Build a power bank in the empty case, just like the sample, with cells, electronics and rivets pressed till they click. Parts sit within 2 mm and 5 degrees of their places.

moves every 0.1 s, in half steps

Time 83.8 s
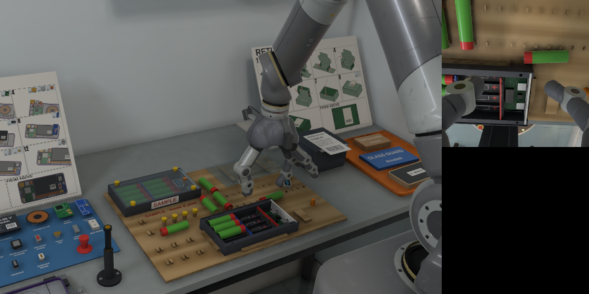C528 R538657510500600499585500552070t500452676i530624658m500545678r470623658e556516443

R541506564i500501499
R525506541502498499500
R514508522r500501500
R505508509
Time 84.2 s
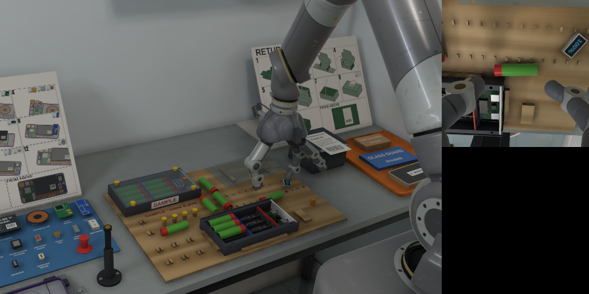C528 R543658518500600499585500553070t500452676i530623659m500545678r470625657e558520449

R501506502i500502498
R500502500
hold
Ri500503497
hold
R500502500
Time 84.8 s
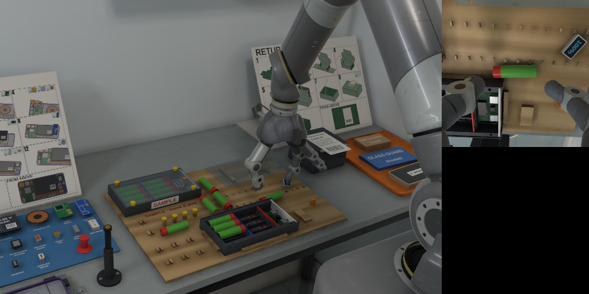C528 R543659518500600500585500553070t500452676i530622659m500545678r470625657e558520450

R500514500
R499528498
R500538500
R502542499
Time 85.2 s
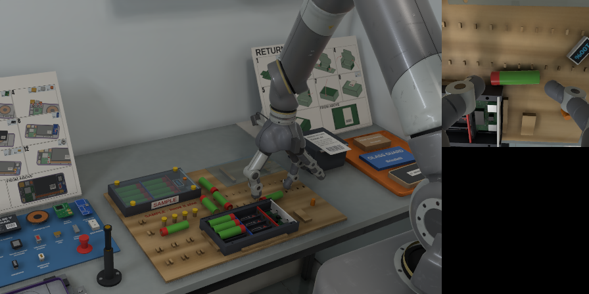C528 R543666518500600500585500553070t500452676i530622659m500545678r470625657e556523452

R500532500
R500518500
R500506500
hold
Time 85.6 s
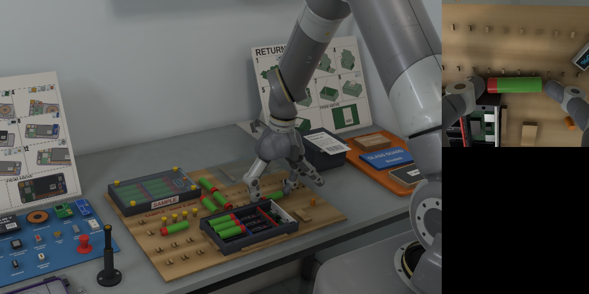C528 R543669518500600500585500553070t500452676i530622659m500545678r470625657e556525455

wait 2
Rt500505500i500502498m500495500
hold
Rt500505500m500495500
Rt500505500i500503497m500495500
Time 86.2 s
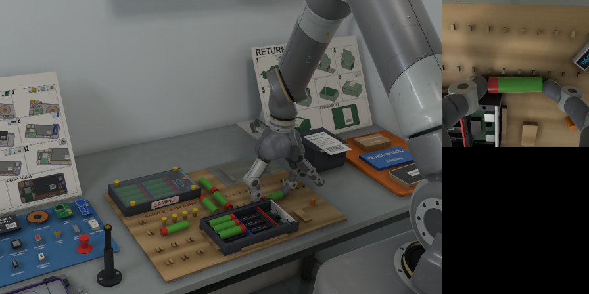C528 R543669518500600500585500553062t500456676i530621660m500542678r470625657e556525455

Rt500503499i500503497m500495499
Rt500507499i500500499m500488498r500496503
Rt500511498i500496503m500482496r500492507
Rt500512498i500493505m500481496
R500492500t500513498i500494505m500481496r500492506
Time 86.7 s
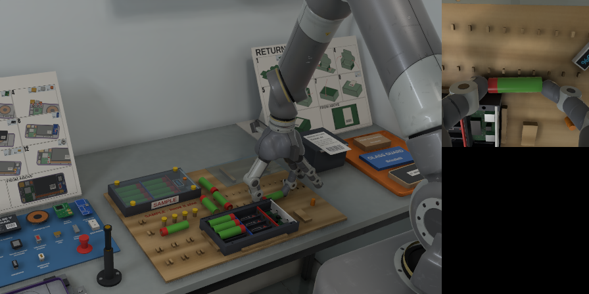C528 R543669518500600500585500553060t500456676i530613666m500540678r470619662e556525455

R500478500i500496503r500492506
R497460495500490500500i500499501r500492506
R494446485500474500500r500492505
R488450475502452499500i500498501r500493505
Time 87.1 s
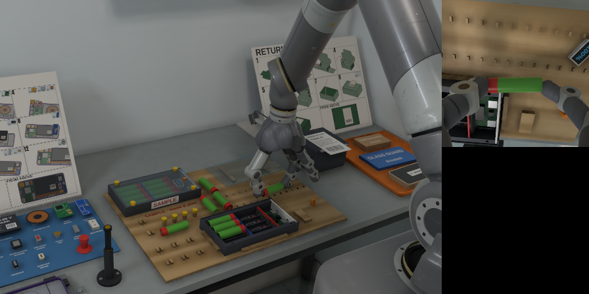C528 R543661516500600500580500561059t500457676i530609670m500540678r470610669e558520450

R482468464502430499500
R479482459500420500500r500496502
R478490457500416500500r500501499
R477492455502416499500
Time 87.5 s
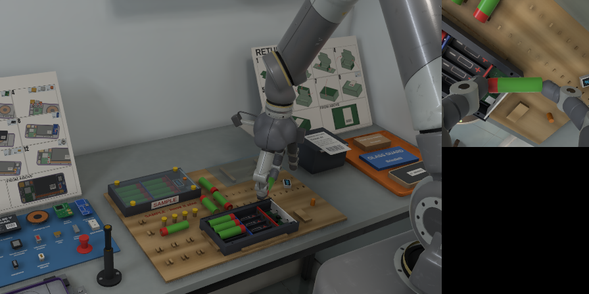C528 R539656509500600501540499592059t500457676i530603673m500540678r470604673e563514444

R477494455502416499500r500498501
R477496455500416500500
R478498457500416500500
R480500456500416500500r500497502
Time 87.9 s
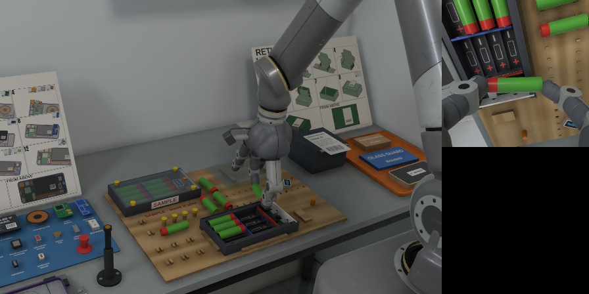C528 R533655498499600503467497594059t500457676i530603673m500540678r470603673e567511441

R478500457501416502500
R478502457501416502500
R478504457499416503500r500500499
R478504457499416503500
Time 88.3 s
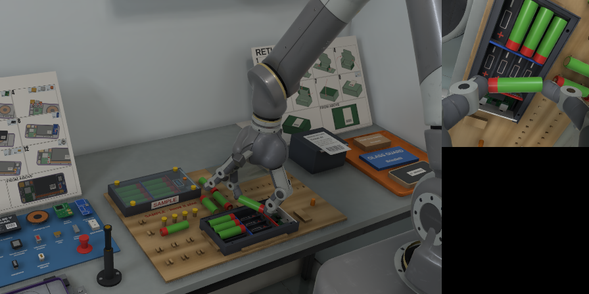C528 R528656488496600502416496554059t500457676i530603673m500540678r470601674e571509440

R480504456501416502500
R478506457501416502500r500496502
R478510457498416501500r500494503
R479512463498424501500
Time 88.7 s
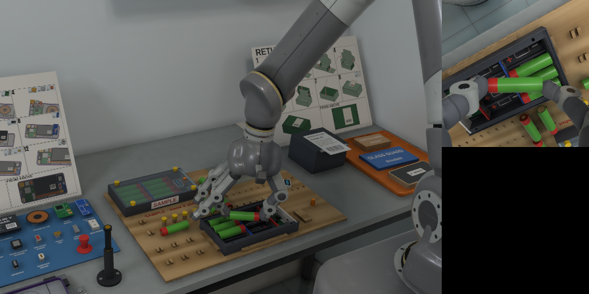C528 R523657478495600499401495491059t500457676i530603673m500540678r470599675e573510441

R484514468498438501500
R489514476498456501500
R493512488498476501500
R497508495501490502500
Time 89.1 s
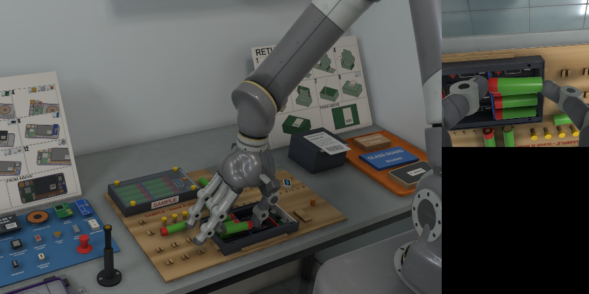C528 R521660473495600496410494458059t500457676i530603673m500540678r470596676e573512444

R499506498501496502500
hold
hold
R501500502
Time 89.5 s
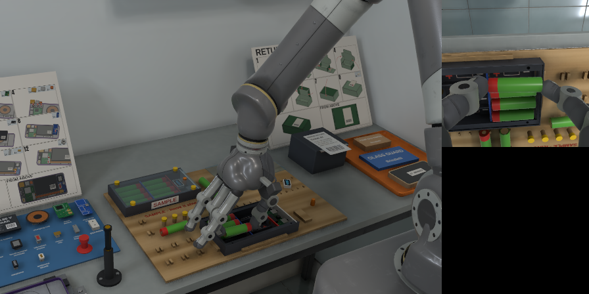C528 R520661473494600496411493455059t500457676i530603673m500540678r470596676e573512445

hold
hold
R500504500498500501500
R501510502497500504500
R501512502498500505500
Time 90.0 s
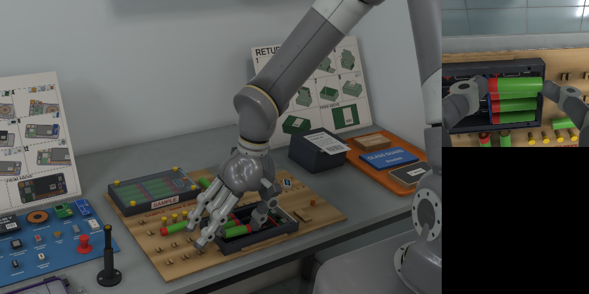C528 R520662473493600496411492455059t500457676i530603673m500540678r470596676e574513446

R503510501498498505500
R503508501497498504500
R503508501498500501500
R503510501501500497500
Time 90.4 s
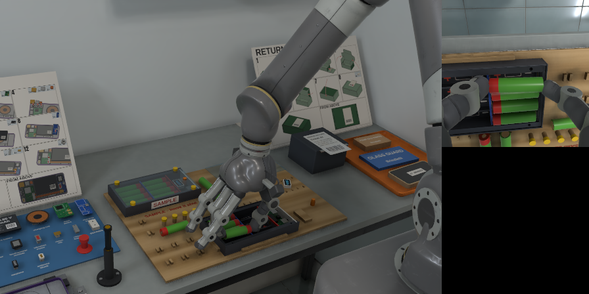C528 R521663473492600495411491454059t500458675i530603673m500541678r470596676e575513447

R502510499503500494500
hold
hold
R502506499
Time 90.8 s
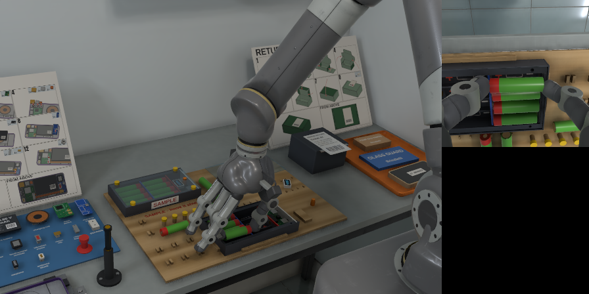C528 R521664473495600497411495454059t500459675i530603673m500541678r470596676e572513446

hold
Rt500508499i500504498m500484497r500499500
R502504499t500503500i500501499m500495500
R502502499t500499500i500499500m500501500r500501500
R502500499t500498500i500499501m500502500r500501500
